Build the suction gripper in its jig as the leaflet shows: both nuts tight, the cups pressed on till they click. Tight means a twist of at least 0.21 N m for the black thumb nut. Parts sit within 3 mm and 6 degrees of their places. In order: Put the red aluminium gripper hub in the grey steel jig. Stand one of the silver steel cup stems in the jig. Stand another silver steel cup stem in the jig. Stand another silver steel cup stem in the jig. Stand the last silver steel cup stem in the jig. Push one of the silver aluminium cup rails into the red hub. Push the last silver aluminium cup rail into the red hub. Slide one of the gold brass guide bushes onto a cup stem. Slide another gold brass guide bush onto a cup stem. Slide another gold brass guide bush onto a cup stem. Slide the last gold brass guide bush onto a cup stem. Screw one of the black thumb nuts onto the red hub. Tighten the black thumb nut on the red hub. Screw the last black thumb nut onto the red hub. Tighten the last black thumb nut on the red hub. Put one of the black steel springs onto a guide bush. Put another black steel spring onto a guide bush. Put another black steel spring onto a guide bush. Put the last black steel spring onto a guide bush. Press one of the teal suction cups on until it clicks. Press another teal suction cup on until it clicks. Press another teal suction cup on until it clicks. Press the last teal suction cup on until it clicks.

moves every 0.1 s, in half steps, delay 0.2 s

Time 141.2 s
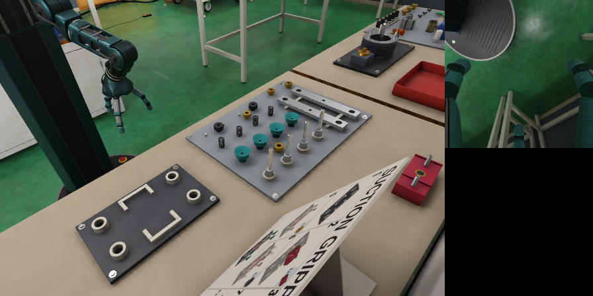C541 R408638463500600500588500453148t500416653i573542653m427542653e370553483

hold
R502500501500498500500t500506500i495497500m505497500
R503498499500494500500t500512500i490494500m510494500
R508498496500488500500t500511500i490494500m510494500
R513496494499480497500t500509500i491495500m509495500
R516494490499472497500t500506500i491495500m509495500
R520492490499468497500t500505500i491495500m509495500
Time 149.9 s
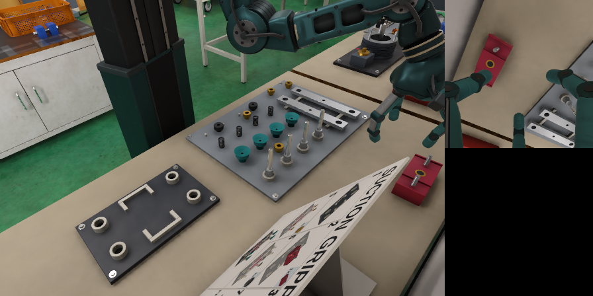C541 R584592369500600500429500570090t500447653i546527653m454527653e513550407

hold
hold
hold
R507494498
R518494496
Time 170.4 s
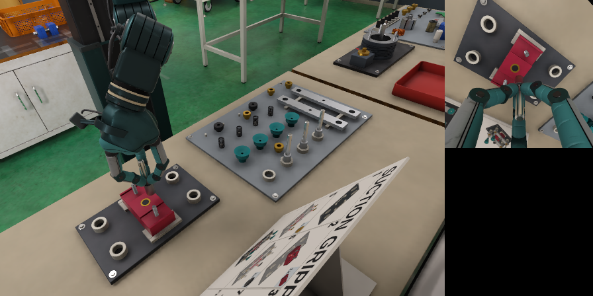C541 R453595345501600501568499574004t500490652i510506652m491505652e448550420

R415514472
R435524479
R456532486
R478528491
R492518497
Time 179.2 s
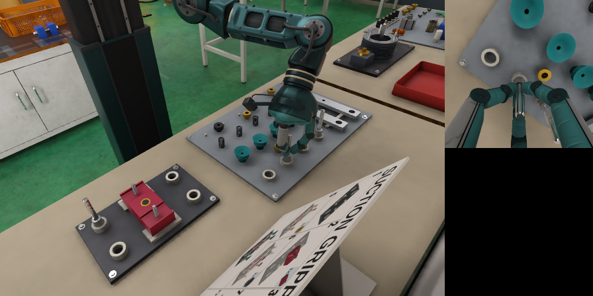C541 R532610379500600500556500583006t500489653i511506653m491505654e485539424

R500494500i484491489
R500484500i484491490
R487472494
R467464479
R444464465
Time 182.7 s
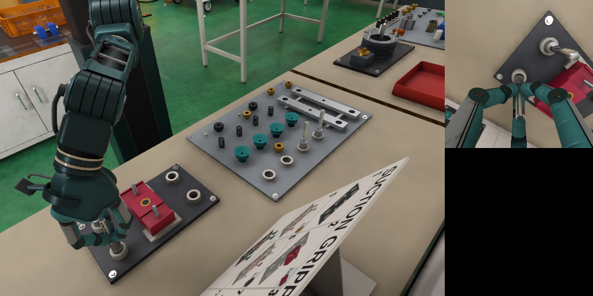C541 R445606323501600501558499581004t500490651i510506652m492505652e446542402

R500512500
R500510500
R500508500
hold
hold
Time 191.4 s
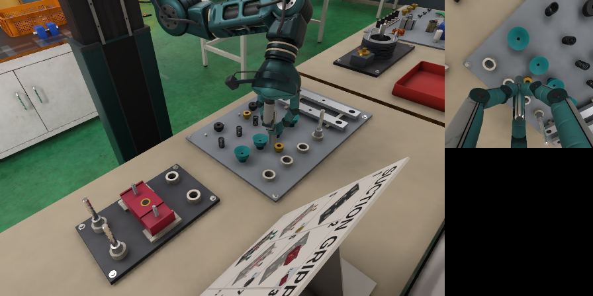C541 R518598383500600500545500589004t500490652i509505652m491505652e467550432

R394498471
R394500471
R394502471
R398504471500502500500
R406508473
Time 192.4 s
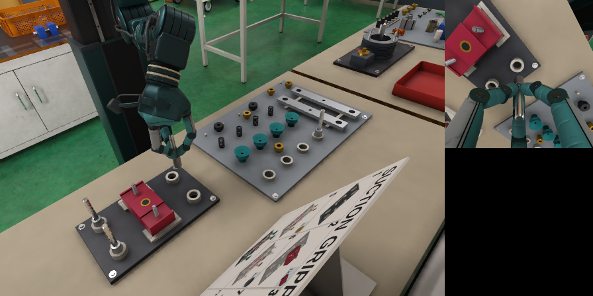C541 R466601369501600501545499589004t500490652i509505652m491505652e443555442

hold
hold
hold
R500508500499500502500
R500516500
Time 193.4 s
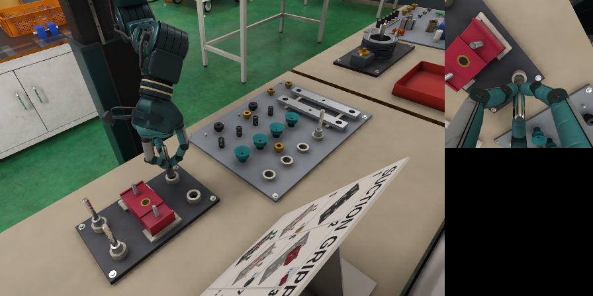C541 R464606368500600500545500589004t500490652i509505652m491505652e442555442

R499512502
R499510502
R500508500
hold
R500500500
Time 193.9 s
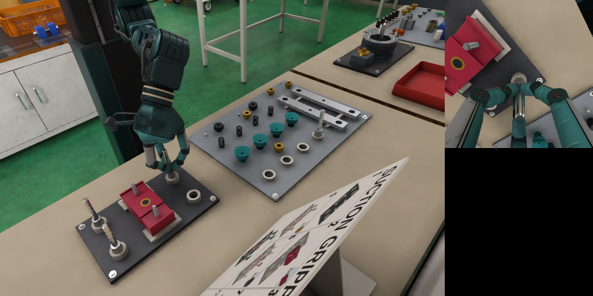C541 R464610368500600500545500589004t500490652i509505652m491505652e442555443

R500500500
hold
Rt500509495i488493492m512493492
Rt500503499i496498498m504497498
Rt500499500i501500500m499500500
Rt500499500
Rt500498500i501501500m499501500
Rt500498500i502501500m498501500
Rt500495499i505503499m495503499
Rt500492500i506504500m493504500
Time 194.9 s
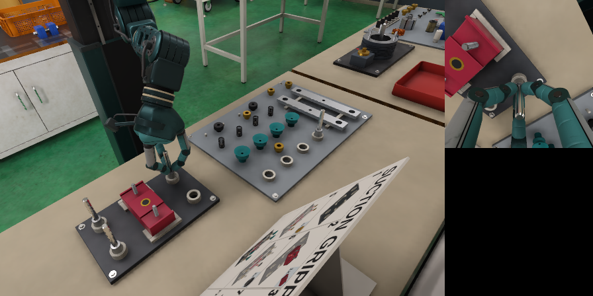C541 R464610368500600500545500589009t500487653i512507653m489506653e442555443

hold
hold
hold
hold
R500490500
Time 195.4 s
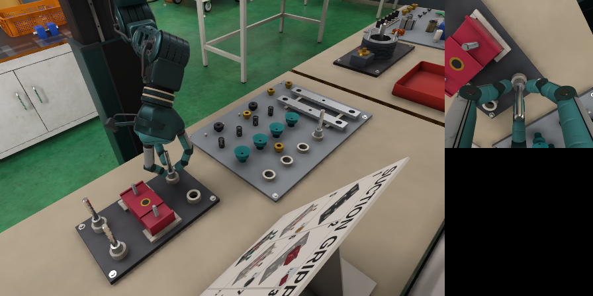C541 R464610368500600500545500589025t500479653i518510653m482510653e442555443

R500476500
R500456500
R502440501
R504430501
R511430504500498500500
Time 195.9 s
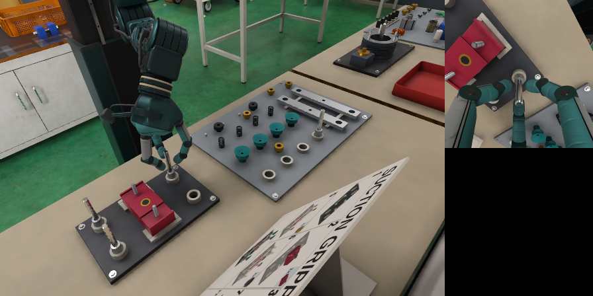C541 R464601368500600500545500589025t500479653i518510653m482510653e443555442

R544444514500494500500
R575462527502488501500
R594480533502486501500
R600494535500486500500
R604500536501484498500
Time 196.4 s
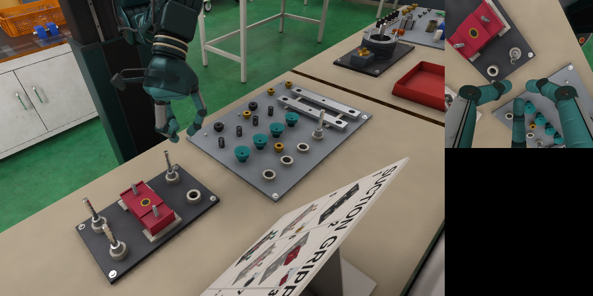C541 R479587374499600500538501592025t500479653i518510653m482510653e448555438

R602500536503484499500
R600500535503484499500
R602500536501484498500
R602500536501484498500
R601500538501486498500
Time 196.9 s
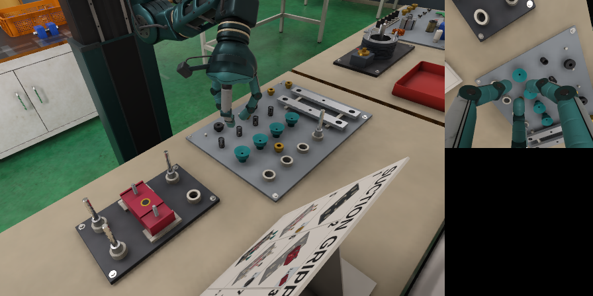C541 R507587384499600500524500597025t500479653i518510653m482510653e460552435

R601498538501486498500
R602498536501484498500
R602498536501484498500
R599500537501484498500
R592502533501486498500
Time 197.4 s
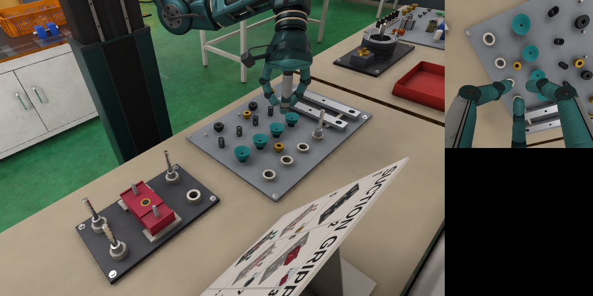C541 R535587394500600500510500600025t500479653i518510653m482510653e477546434

R583504529500488500500
R564514523501490498500
R541526516501492498500
R521526507
R508518503
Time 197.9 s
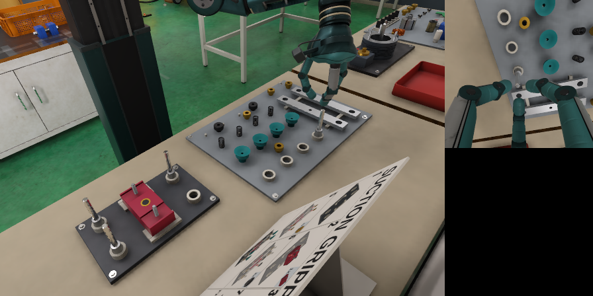C541 R555591401499600500499500600025t500479653i518510653m482510653e491537435

R500508500
hold
R500500500
hold
R500502500
R501514498
R503528499
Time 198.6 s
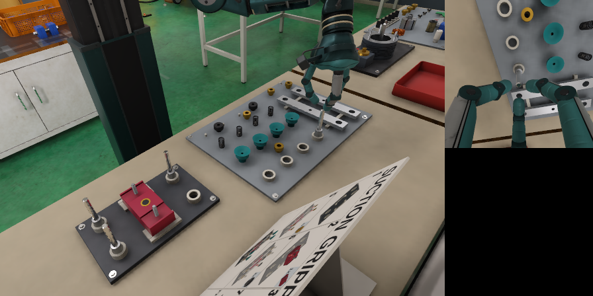C541 R556593402500600500498500600025t500479653i518510653m482510653e492537435

R502542501
R500552500
R500552500
R500546500
R499534502
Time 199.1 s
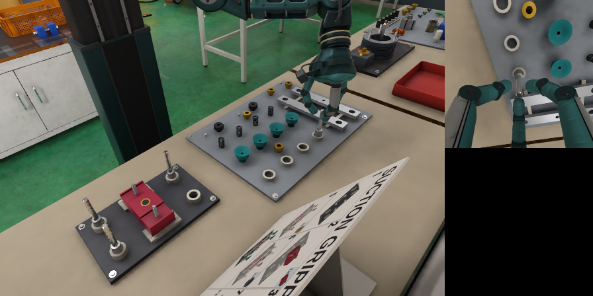C541 R557604402500600500498500600025t500479653i518510653m482510653e494535435

R500520500
R500508500
hold
hold
Rt500505500i495497500m505497500
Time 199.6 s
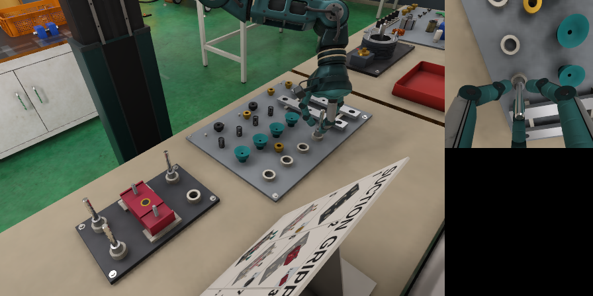C541 R557610402500600500498500600025t500479653i518510653m482510653e495534434

hold
Rt500506500i495497500m505497500
Rt500505500i495497500m506497500
Rt500505500i495497500m506497500
Rt500505500i495497500m506497500
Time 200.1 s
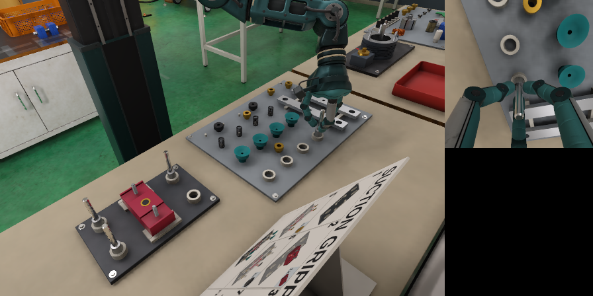C541 R557610402500600500498500600012t500486653i512507653m488507653e495534434

Ri499499499m506496499
Rt500505497i493496495m507496495
Rt500509494i487492491m513493491
Rt500509494
R500494500i488493493
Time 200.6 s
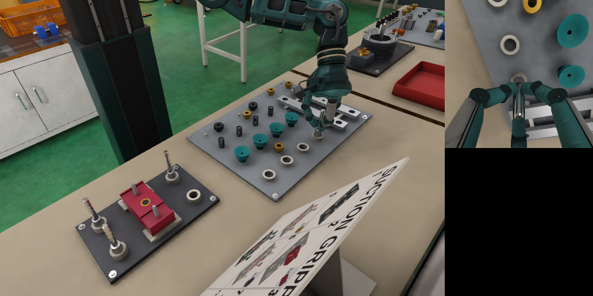C541 R557610402500600500498500600005t500489652i510506652m491505653e495534434

R500484500
R491470495
R477458486
R454460472
R430470458t500510495i487492492m513492491
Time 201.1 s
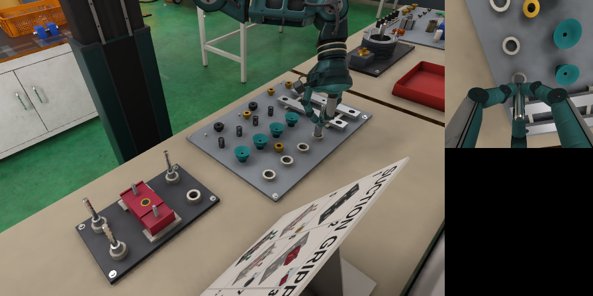C541 R555604400500600500498500600005t500489652i510506652m492505653e491537434

R414482448500502500500t500511494i485491491m515491490
R409492445t500512494i484490490m516491489
R407498444
R411500445m516491489
R411502445499502502500
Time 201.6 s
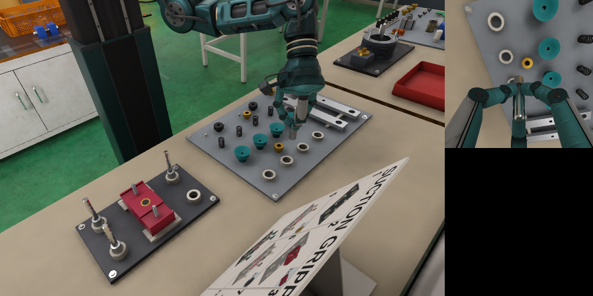C541 R532600387501600500499500600004t500489652i509505652m492505652e472548432

R411502445
R411502445
R409502445
R409504445500502500500
R409504445
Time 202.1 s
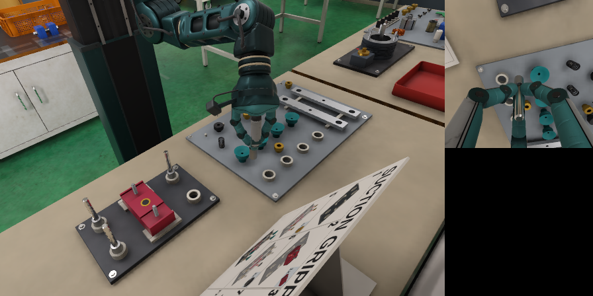C541 R507600371500600500500500600004t500489652i509505652m492505652e458552432

R412504448
R419504452
R432506459497502501500
R447506468
R461506477
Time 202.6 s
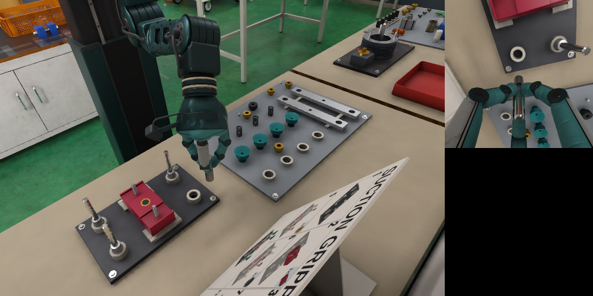C541 R484602357501600500501500600004t500489652i509505652m492505652e450553431

R477506486
R488506492
hold
hold
hold
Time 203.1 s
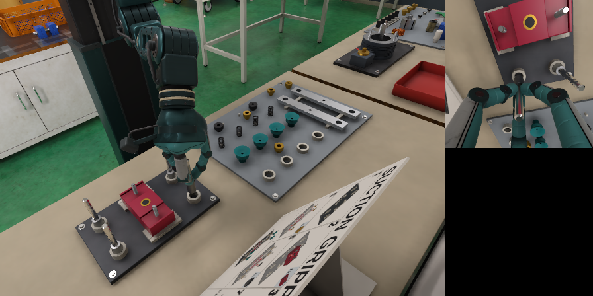C541 R478603354500600500502500600004t500489652i509505652m492505652e449553430

R502506501
R502512501502500501500
R501514503
R502510501
R500510500
R500512500
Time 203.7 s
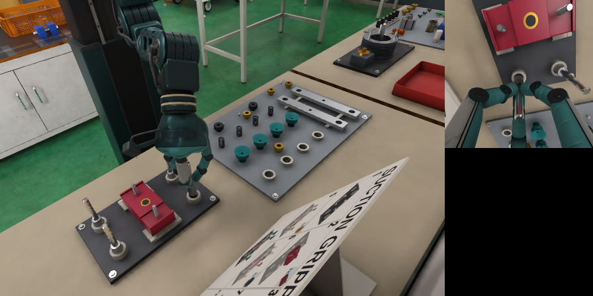C541 R478606354500600501502499600004t500489652i509505652m492505652e449553430

R500514500
R500512500
R500510500i485490490
R500508500i485490490
Ri485489490
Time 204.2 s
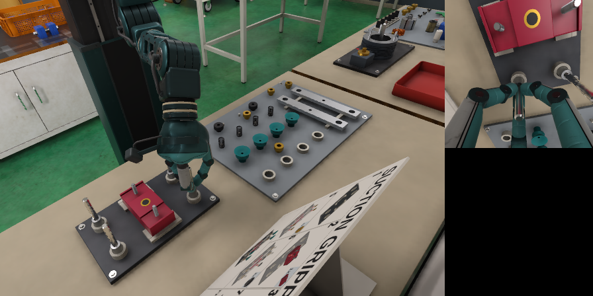C541 R478609354500600501502499600004t500489652i509505652m492505652e449553430

Ri485489490
Ri485489490
Ri485489490
R500500500t500509495i488492493m512493492
Rt500503499i496497498m504498498
Rt500499500i501500500m499500500
Rt500499500i501501500
Rt500498500i501501500m499501500
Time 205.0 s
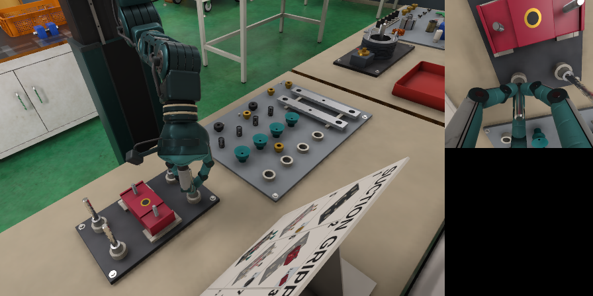C541 R478610354500600500502500600006t500489652i510506652m491505653e449553430

Rt500498499i502501499m498501499
Rt500495499i505503499m494504499
Rt500493500i506504500m493504500
hold
hold
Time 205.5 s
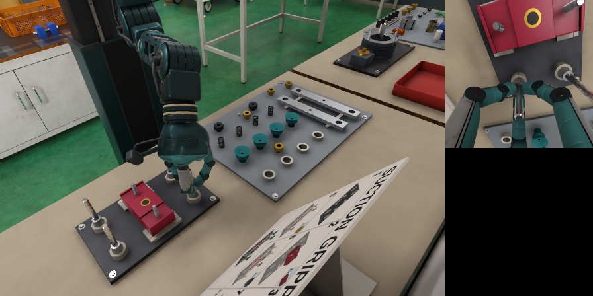C541 R478610354500600500502500600015t500484651i514508652m487508652e449553430

hold
hold
R500490500t500494500i505503500m495503500
R500474500t500489500i510506500m490506500
R500454500t500486500i512507500m487507500
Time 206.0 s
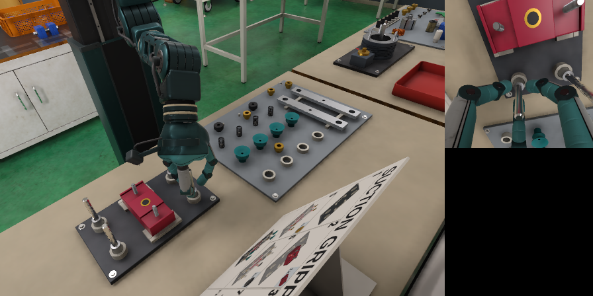C541 R478609354500600500502500600027t500478652i519511652m482511653e449553430

R501440503
R513440513i505503500
R529452526502498501500
R552476547502494501500
R571496566500492500500
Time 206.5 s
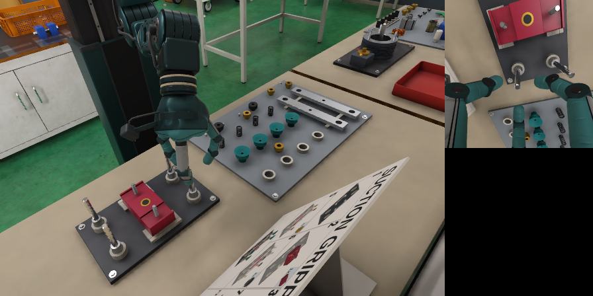C541 R481595357500600500501500600055t500464652i531518652m469518653e450553430

R581506575500494500500
R582510577501494498500
R581512575501492498500
R579514574502492501500
R579514574502492501500
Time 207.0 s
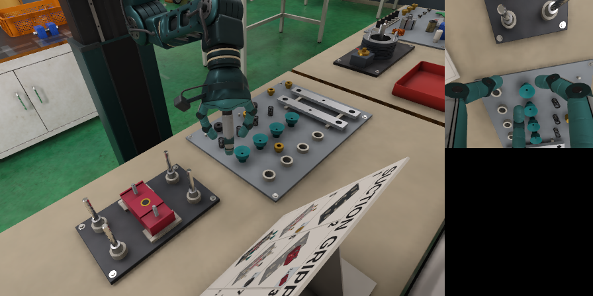C541 R503596377500600500494500600055t500464652i531518652m469518653e453554436

R581514575501492498500
R583512576501492498500
R583512576500494500500
R581512573501494498500
R579514574503492499500
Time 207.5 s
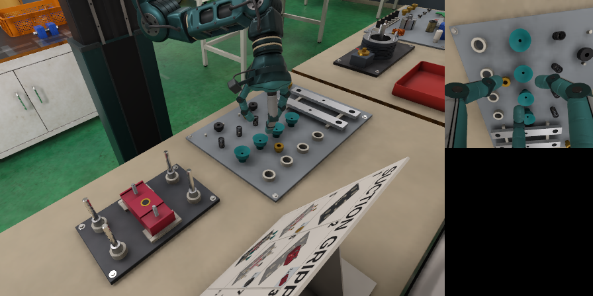C541 R525600398500600499487501599055t500464652i531518652m469518653e462552439

R579516574502492501500
R579518572500492500500
R574520569501492498500
R567522564501494498500
R553524549501496498500
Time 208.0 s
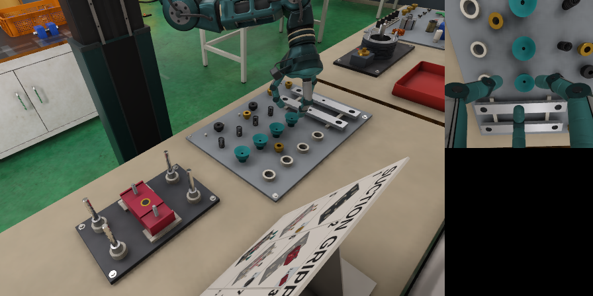C541 R547605418499600500480500598055t500464652i531518652m469518653e478546443

R539524536501496498500
R522520522
R510516509
R503510503
hold
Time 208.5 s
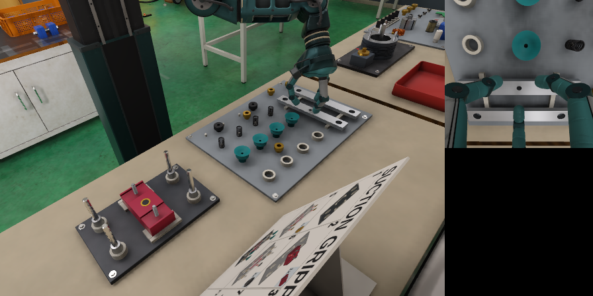C541 R556611427500600500477500597055t500464652i531518652m469518653e487541446

hold
hold
R499508497
R499516497
R500522500
R500524500
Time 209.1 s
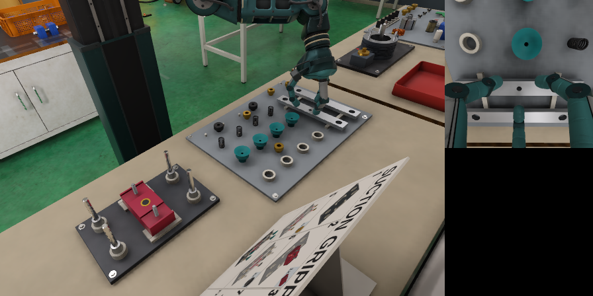C541 R556612427500600500477500597055t500464652i531518652m469518653e487541446

R500518500
R498510499
hold
R498502499
hold
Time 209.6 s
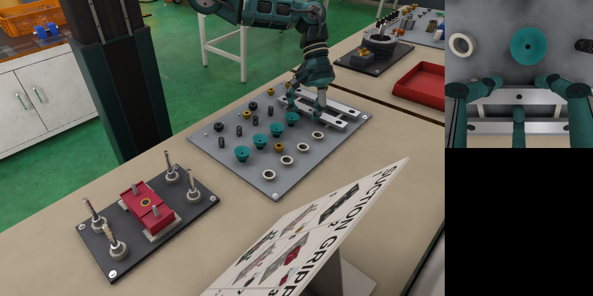C541 R556617427500600500477500597055t500464652i531518652m469518653e489540446

hold
Rt500502500i498499500m503498500
Rt500508500i493496500m508496500
R500500500t500511500i490494500m511494500
Ri493496500m506496500
Rt500501499i497498498m505497497
Rt500503497i494496496m509495495
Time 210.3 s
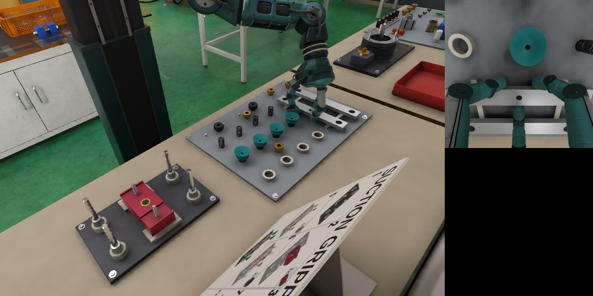C541 R556617427500600500477500597041t500472652i525514653m475515653e489540446

R500498500t500504497i493496496m510494495
R500488500m511494496
R497476497500502500500t500505498i492495496m512493495
R484460484500508500500t500506498i491495496m513493494
R468450470500514500500i491495496
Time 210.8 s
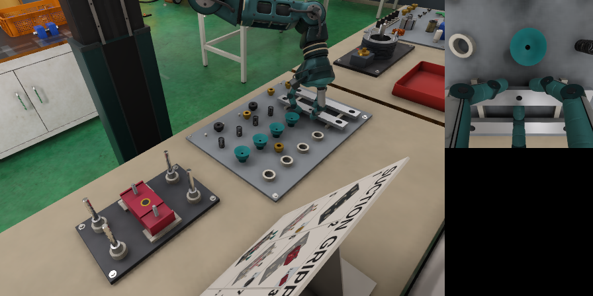C541 R556616427500600500477500597038t500473651i523513651m475515652e488541446

R445458450500524500500
R427472434502534501500
R421480428502538501500
R421480428500538500500
R421482428499538502500
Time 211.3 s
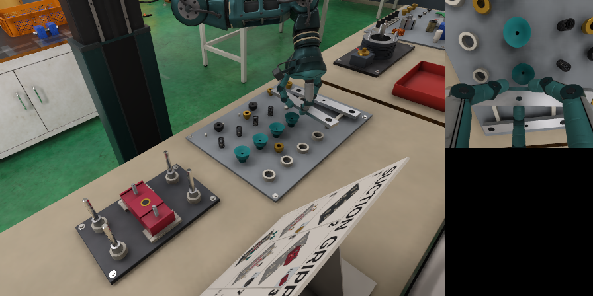C541 R542606414500600500499500600037t500474650i521512650m475515652e475548441

R421482428499538502500
R419482427499538502500
R419482427499538502500
R421482428499538502500
R421480428497538501500
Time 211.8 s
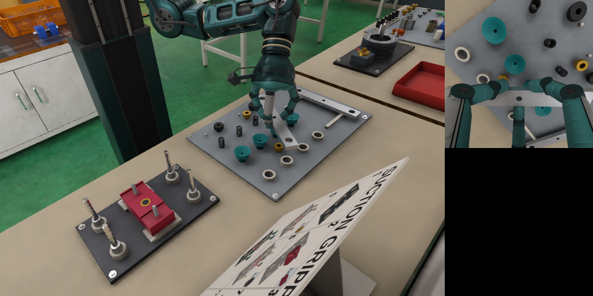C541 R520601394500600501535499594036t500474650i521512650m475515652e465551436

R421482428497538501500
R419482427500538500500
R421480428500538500500
R421482428499536502500
R419482427499536502500
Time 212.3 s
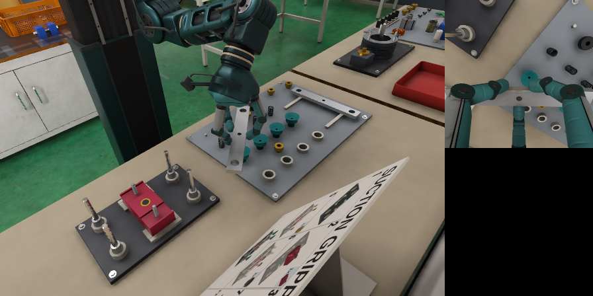C541 R498596374501600500567499575036t500474650i521512650m475515652e460551429

R421480428499538502500
R421480428499538502500
R421482428499538502500
R426484431499536502500
R434488438497532501500
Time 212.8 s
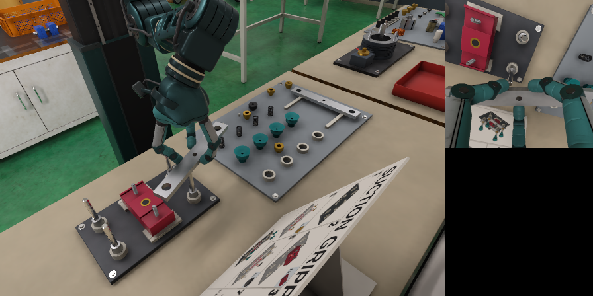C541 R475591354500600501589499546036t500475650i521512650m475515652e458547415

R446502453497524501500
R463516467500516500500
R480520483500510500500
R494518494
hold
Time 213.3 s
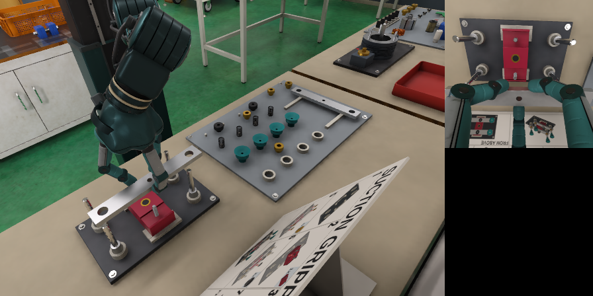C541 R460592340500600501597499523036t500474650i521512650m475515652e455543405

hold
hold
hold
R501508503497498501500
R501514503496498501500
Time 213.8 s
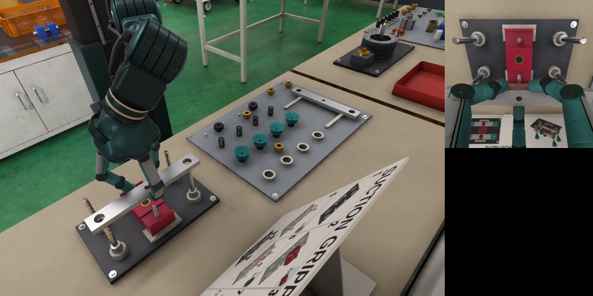C541 R460593340500600500597500523036t500475650i521512650m475515652e455543405

R501518503
R502522501498500499500
R500526500
R500528500
R500526500
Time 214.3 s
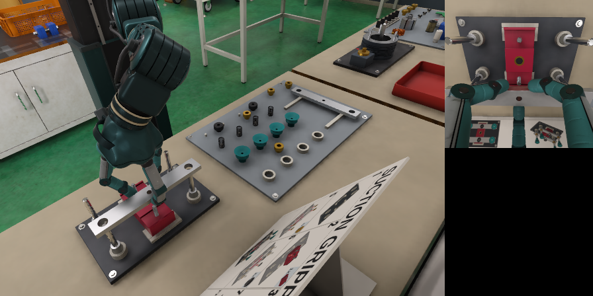C541 R460598340500600498597501524036t500475650i521512650m475515652e455544407

R500520500
R500516500
R500514500
R500514500
R500516500
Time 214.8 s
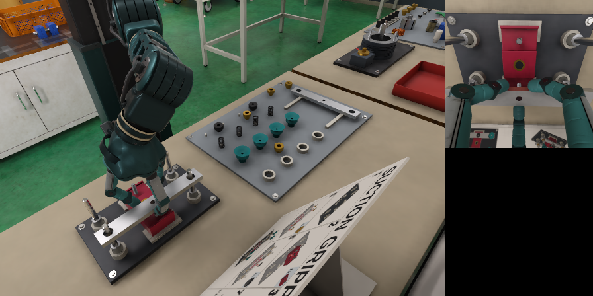C541 R460605340500600498597500524036t500475650i521512650m475515652e455544407

R500516500
R500516500
R500512500
R500508500
hold
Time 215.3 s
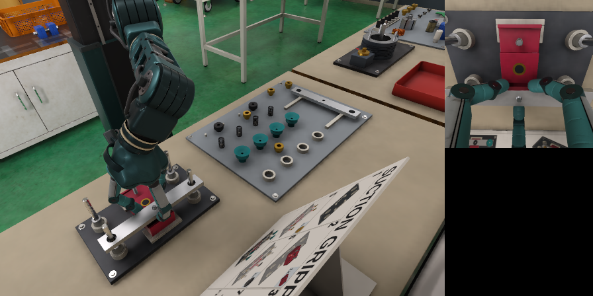C541 R460610340500600498597500524036t500475650i521512650m475515652e455543407

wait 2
R500500500t500504499i494496498m512493496
Rt500498500i499500500m505497498
Rt500493502i507504502m498501500
Rt500491502i509505502m496503500
Rt500492501i509505502m496503500
Rt500494501i508505502
